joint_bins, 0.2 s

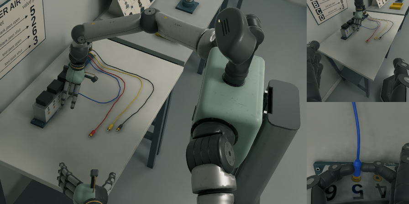R joints 81 33 -99 59 -69 4 27, 653 -283 43, 6 9 -99, 1 100 9, 7, tips 0 -14 127, 23 84 143, 0 10 129, -23 78 145. L joints -38 60 55 130 -61 36 137, 398 288 321, 39 -84 -37, -92 -35 -18, 126, tips 0 76 145, 23 -74 147, 0 -74 147, -23 -74 147. Torso joints 812. Base. Camera 177 943 1333, 7 -71 -70, -97 -22 12

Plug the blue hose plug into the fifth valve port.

128 123 127 118 130 129 123 0 128 128 128 128 128 128 128 128 128 128 128 128 128 129 126 127 129 128 128 255 128 128 128 128 128 128 128 128 128 128 128 128 128 128 128 128
